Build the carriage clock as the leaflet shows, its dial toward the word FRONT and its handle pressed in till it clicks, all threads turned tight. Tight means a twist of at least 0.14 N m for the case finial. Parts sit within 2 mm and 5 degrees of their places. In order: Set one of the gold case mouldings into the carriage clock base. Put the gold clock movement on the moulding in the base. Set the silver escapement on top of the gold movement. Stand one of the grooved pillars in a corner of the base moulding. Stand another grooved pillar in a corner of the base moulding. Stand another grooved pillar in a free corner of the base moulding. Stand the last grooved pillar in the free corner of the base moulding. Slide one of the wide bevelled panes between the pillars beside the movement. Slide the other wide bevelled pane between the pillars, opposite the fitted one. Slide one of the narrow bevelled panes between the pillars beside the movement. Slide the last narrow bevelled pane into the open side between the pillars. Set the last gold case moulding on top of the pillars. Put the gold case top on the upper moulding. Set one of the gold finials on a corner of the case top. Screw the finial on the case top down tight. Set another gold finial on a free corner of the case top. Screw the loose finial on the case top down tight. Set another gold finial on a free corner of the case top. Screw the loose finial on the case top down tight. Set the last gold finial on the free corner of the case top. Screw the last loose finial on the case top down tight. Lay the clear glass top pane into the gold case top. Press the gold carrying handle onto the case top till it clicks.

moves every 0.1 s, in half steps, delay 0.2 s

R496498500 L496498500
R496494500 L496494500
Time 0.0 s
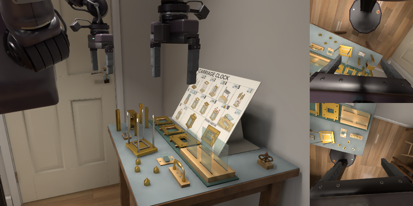C516 R508520380500600500563500422110e450445330 L449526451500600500438500578110e383432492

R496484500e504486502 L498484500e502486498
R496470500e504470500 L498472500e504470500
R496458500e504458502 L496460500e504460500
R496450500e500454504 L494450500e498456498
R498446500e500454506 L496446500e496456498
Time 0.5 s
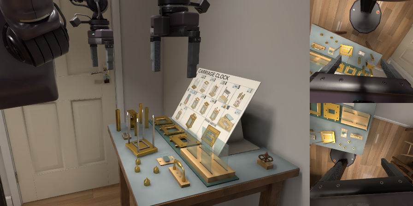C516 R507514380500600500563500422110e450439330 L449520451500600500438500578110e383426491

R496452502e502456504 L498454502e500460498
R496458502e504460502 L498460502e504460498
R498460500e504460500 L496460500e504460498
R498460500e504460500 L496460500e504460500
R496458500e502458502 L496460500e504460500
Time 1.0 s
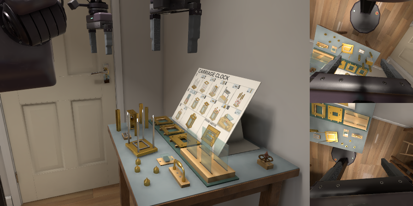C516 R508502380500600500563500422110e450428330 L449507451500600500438500578110e382415491

R496458500e502458502 L496458500e502460498
R496460500e504460500 L496460500e504460498
R496460502e504460500 L496460502e504460500
R496464502e506460500 L496464502e506460500
R496474500e508466498 L496476500e510466500
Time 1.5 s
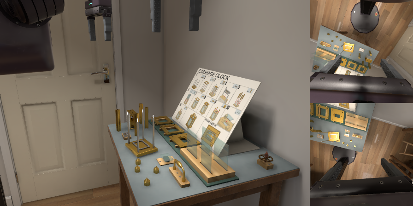C516 R508490380500600500563500422110e450416330 L449495451500600500438500578110e382403491

L498490500
R498496500 L498496500
hold
hold
R494496500
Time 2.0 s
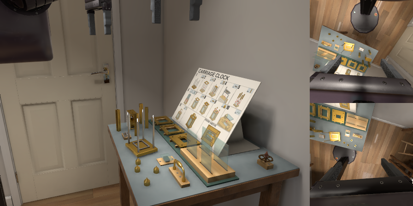C516 R508488380500600500563500422110e450412330 L449493451500600500438500578110e383399491

hold
B502499492
B506497477
B511494459
B515492446
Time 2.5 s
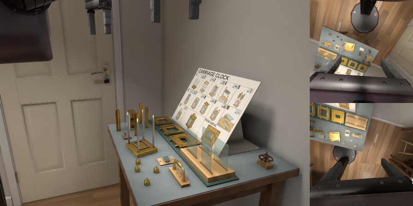C516 R507487376500600500560500420110e449412328 L450492450500600500440500580110e386399492

B518490438
L500500498 B518490435
B517490437
B515492445
B512494457
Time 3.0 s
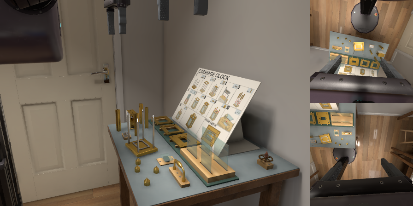C516 R507488347499600500538500408110e439412316 L471493432500600500462499592110e415399490

B507496473
B502498489
hold
hold
hold
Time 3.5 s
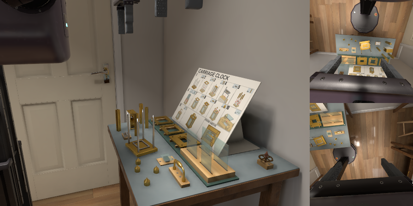C516 R504487340500600500532500405110e433412312 L474493427500600500468500595110e425399488

hold
hold
hold
R496500500502500500500
R494504500504500498500
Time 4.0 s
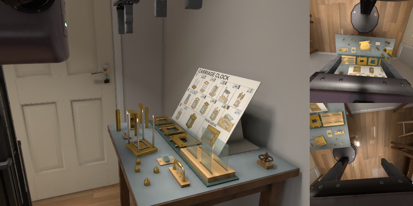C516 R505488339500600500532500405110e434412312 L474493427500600500468499595110e426399487

R494508498508500498500
R496514494512498498500e499528474
R498522494514498498500e499538466
R498530496516498498500e499546462
R498534502518494498500e501552460
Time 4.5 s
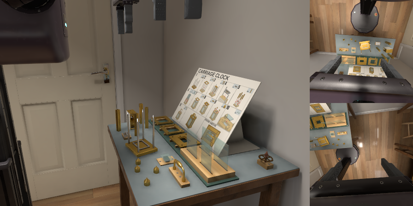C516 R505491338501600509533508406110e432418306 L474493427500600500468500595110e426399487

R500538510520492496500e505560460
R500544520522490497500e509570458
R499550530522486499500e517574460
R501554542522482499500e527576467
R505554554524478497500e537582473
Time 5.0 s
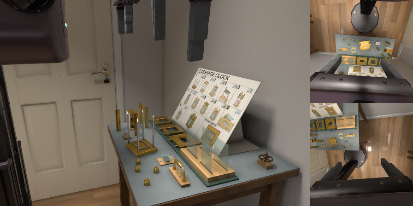C516 R505505343500595531543528414110e434436295 L474493427500600500468500595110e426399488

R504552568522474497500e547582479
R502548580520468496500e558580487
R500544588516464494500e568576498
R498538594514460492500e574566506
R494534598510458490500e580552514
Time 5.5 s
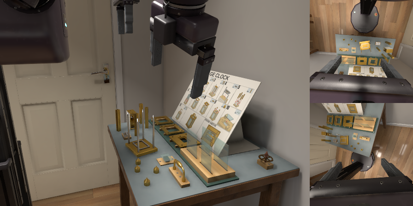C516 R507519363491588547566541437110e447458291 L474493427500600500468500595110e426399488

R490528596506456488500
R488524590502454486500
R484522582496454486500e585512540 Le502500496
R484518572492454484500e581496546
R486516564488452480500e581480550
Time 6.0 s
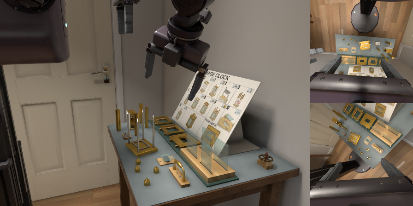C516 R505526385482587545588535468110e469468298 L474493427500600500468500595110e425399488

R489516550486454482500e573472550
R493512534484460482500e559466551
R498512520482462480500e549462549
R502510510482466480500e539458547
R506506502482470482500e531456545
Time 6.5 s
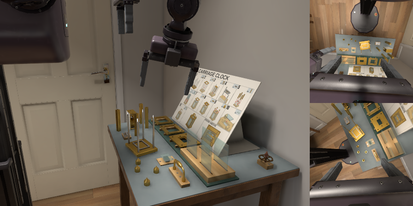C516 R504531397485596522599514508110e487460312 L474493427500600500468500595110e426399487

R508504496482474484500e525456545
R512502494482478484500e519458536
R512500492484482486500e515466534
R510498492486486488500e509468524
R508498492490490492500e506476520
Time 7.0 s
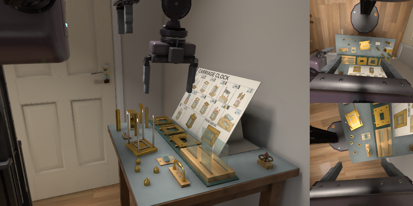C516 R507532395496600505596502528110e493448322 L474493427500600500468500595110e426399487

R504498494492494494500e506486516
R502498496
hold
hold
R496498502
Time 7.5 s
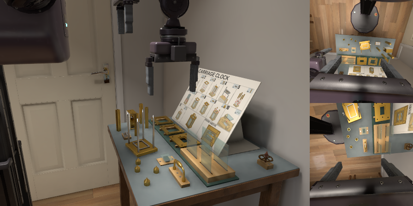C516 R509532394500600500595500531110e493445325 L474493427500600500468500595110e425399487

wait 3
R494498502
R494496504
hold
R496498502
hold
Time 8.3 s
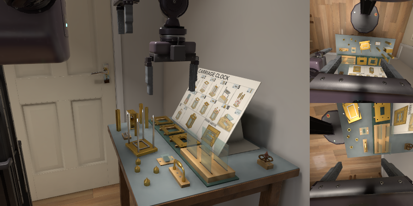C516 R508531395500600500595500531110e494445325 L474493427500600500468500595110e426399487

hold
R496498500500498500460 L496486502500500500488
R496498500500498500460 L498476504500496500500
R498498502500500498460 L504484518500484500500
L509500536500470500500
R498500504500500500460 L517524554500452500500
R498500502500500500460 L522542565500436500500
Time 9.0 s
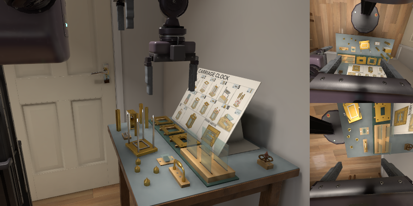C516 R508531394500600500595500532099e493445325 L475490430500600501460499592102e424399490

R498498502500500500460 L522550565500428500500
R496498502500500500460 L519552560500426500500
R496498500500500500460 L517550554502426498500
R496498500500500500463 L515548550502426498500
R496498500 L515546548500426500500e523528529
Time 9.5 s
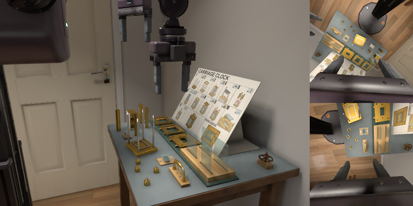C516 R508532395500600500595500532050e493445325 L481502446499600500414499551098e431406500

L515546546500424500500
L515544546500424500500
L513544544500426500500
L513544544502426498500
L513544542502424498500
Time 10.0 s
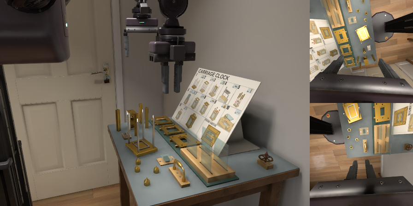C516 R508531394500600500595500532020e493445325 L486515459499600500402499481098e437415509

L513544540500424500500e515534522
L513544540500424500500e516534520
L513542540500424498500e513536522
L513542540500424498500
L511544538500426500500
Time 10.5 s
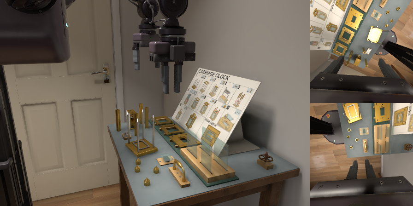C516 R508531395500600500595500532020e493445325 L491527470499600500439499421098e440425516

L511546538500424500500e515552524
L511546538502424500500e513560528
L513544540502424500500e509554524
L513544538500424500500e508544518
L511546538500426498500e506538514
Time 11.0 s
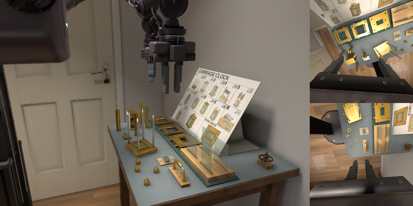C516 R508532395500600500595500532020e493445325 L495540481499600500507500400098e443438523

L511548538502426498500
L513550538500426500500
L515550538500426500500
L513552540500424500500
L513556540500426500500
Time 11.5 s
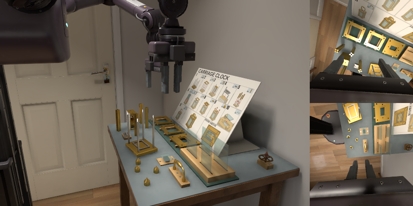C516 R508531395500600500595500532020e493445324 L499554491500600499571500429098e444450527

L513558540502426498500
L513562540502426498500e512544496
L513568540500426500500
L511568534500434500500
L509566528500444498500
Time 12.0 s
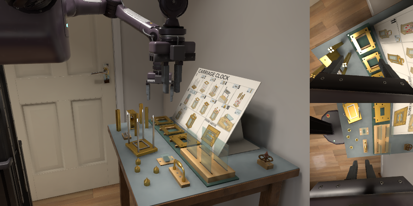C516 R508531395500600500595500532020e493445324 L504570503500600500600500493098e446463528

L506556518502460498500
L502544508502476500500
L498530500500490500500
L498518498
L498506500
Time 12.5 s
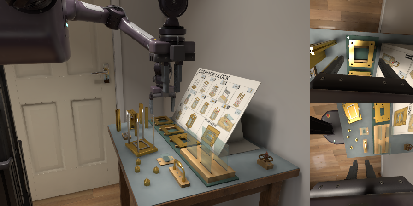C516 R508531395500600500595500532020e493445324 L506586508499600500594500533098e448474526

hold
hold
hold
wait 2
R498500498 L494498500
hold
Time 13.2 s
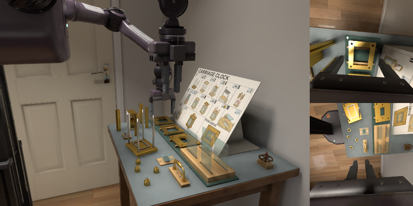C516 R508531395500600500595500532020e493445324 L506588508500600500594500533098e448474526

R498498498
L498498498
hold
hold
L498508500
L498518500
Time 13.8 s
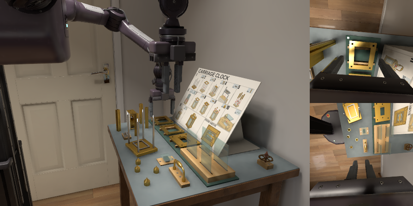C516 R508531394500600500595500532020e493445324 L506588508500600500594500533098e448474526

L498524500
L498524500
L498518500
L498512498
hold
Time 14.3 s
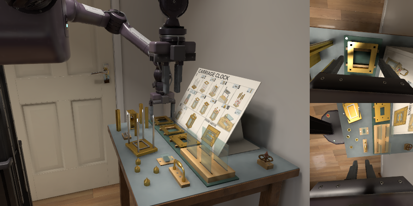C516 R508531394500600500595500532020e493445324 L506593508500600500594500533098e449478524

L498500500
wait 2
L498498500500500498460
L498498500500500498460
L498498500500500500460
hold
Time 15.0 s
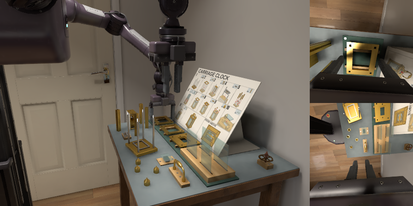C516 R508531394500600500595500532020e493445324 L506595508500600500594500533098e449478524

hold
L496498500500500500460
L496498500500500500490
L498498500500500500490
L498490500500500500490
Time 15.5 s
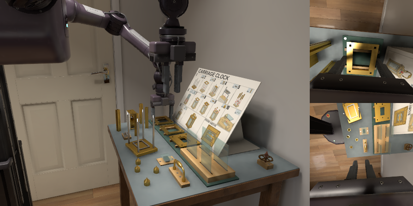C516 R508531394500600500595500532020e493445324 L506594508500600500595500533082e449478524

L498474500
L498448496e496468508
L496418492500498500500e492452514
L490398482500494500500e488444518
L485396464500494500500
L481402448500494500500
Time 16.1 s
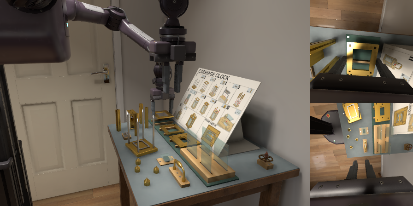C516 R508532395500600500595500532020e493445324 L506581507500600500594500534082e446468528

L476414433500492502500
L472426419500492502500
L468436409500492500500
L466448405500492500500e520476480
L466458401500490500500e533464465
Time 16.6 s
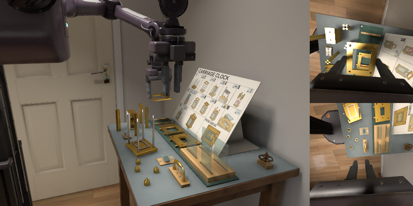C516 R508531394500600500595500532020e493445324 L500558490500600500591499540082e444459529

L465466397498490502500e539470457
L463476395498492502500e541474451
L465486395500492500500e545476443
L463496397500492500500e548490437
L466508407498494500500
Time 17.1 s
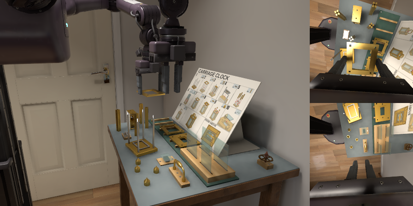C516 R508532394500600500595500532020e493445324 L491549462500600500588500548082e454451517

L470522421498496500500
L479532445500496500500
L489540474
L494538494
L496526502
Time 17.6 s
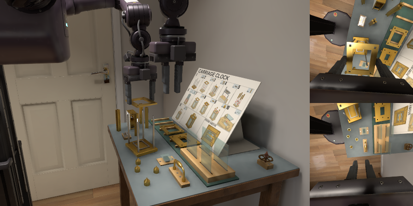C516 R508532394500600500595500532020e493445324 L484556441500600501585500552082e464456505

L496512504
hold
hold
hold
L498498500
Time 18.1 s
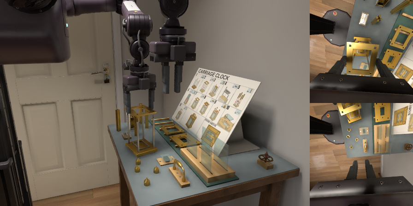C516 R508531394500600500595500532020e493445324 L483560441500600500585500552082e464459504

L498500502
L498504502
L498508502
L498510500
L498510500
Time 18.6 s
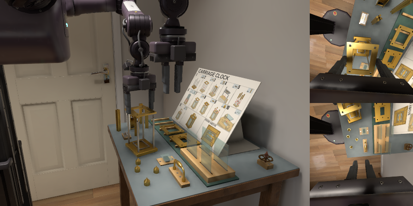C516 R508531394500600500595500532020e493445324 L484560441500600500585500552082e464460504

L498508502
hold
L498504500
hold
hold
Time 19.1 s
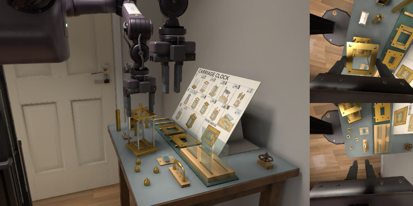C516 R508531394500600500595500532020e493445324 L484563441500600500585500552082e465461504

hold
L496512500
L496532500e504514494
L498558500e508530490
L498578500e506546488
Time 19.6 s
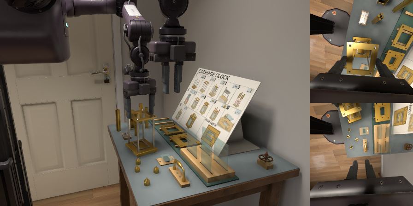C516 R508531394500600500595500532020e493445324 L484568441500600501585500552082e465463503

Re502498506 L498586500e506554484
L498582502e504550482
L498570502
L496556502
L498536502
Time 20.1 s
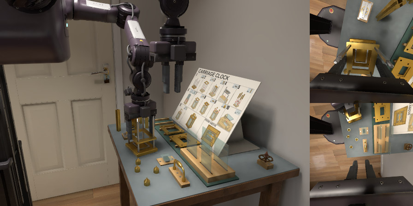C516 R508532394500600500595500532020e493444324 L484589441500600500585500552082e467476498

L498520502
L496508502
hold
hold
L496502502502502500510
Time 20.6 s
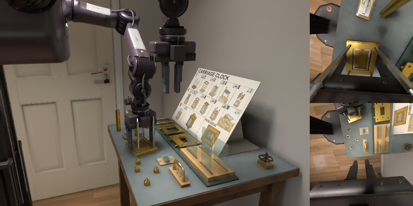C516 R508531394500600500595500532020e493444324 L484594441500600500585500552082e466480497

hold
L496500502
hold
hold
L498500500500500500500
